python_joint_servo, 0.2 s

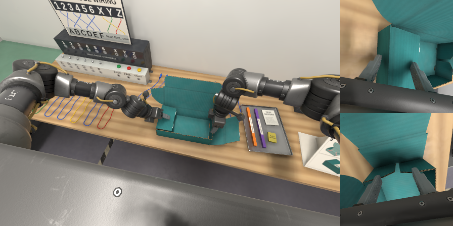R joints 75 17 -102 88 -72 -14 69, 496 -132 85, 1 0 -100, -100 -1 -1, 66. L joints 67 39 -110 106 -21 -27 -49, 493 131 77, 35 -47 -81, -16 -88 44, 63. Torso joints 861. Base. Camera 115 15 743, 52 10 -85, 20 -98 0
right.servo_j([1.303, 0.300, -1.784, 1.532, -1.264, -0.248, 1.209])
right.gripper.move(0.066)
left.servo_j([1.173, 0.675, -1.925, 1.851, -0.361, -0.468, -0.859])
left.gripper.move(0.063)
torso.move(0.861)
base.move(0.000, 0.000, 0.000)

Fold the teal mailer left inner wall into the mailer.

right.servo_j([1.294, 0.295, -1.789, 1.509, -1.255, -0.241, 1.190])
left.servo_j([1.177, 0.572, -1.942, 1.855, -0.488, -0.698, -0.743])
left.gripper.move(0.054)
